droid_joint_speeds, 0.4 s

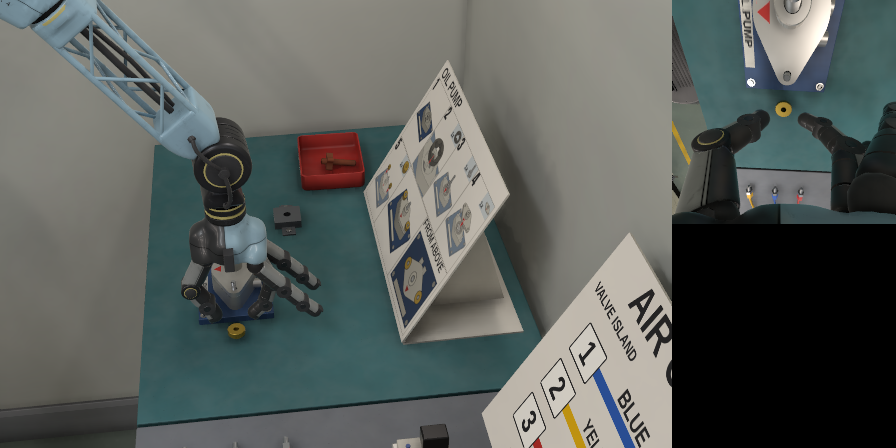R joints 17 37 8 108 -9 37 6, 682 -115 56, -1 0 -100, 99 -15 -1, 38, tips 0 -32 176, 30 125 157, 0 30 178, -30 122 160. Torso joints 487. Camera 538 -1343 1091, 20 79 -58, 96 -27 -3

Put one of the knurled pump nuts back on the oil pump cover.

[-0.02, 0.09, -0.03, 0.01, -0.01, -0.11, 0.03, 0.75, 0.000, 0.000, 0.000, 0.000, 0.000, 0.000, 0.000, 0.000, 0.000, 0.000, 0.000, 0.000, 0.000]
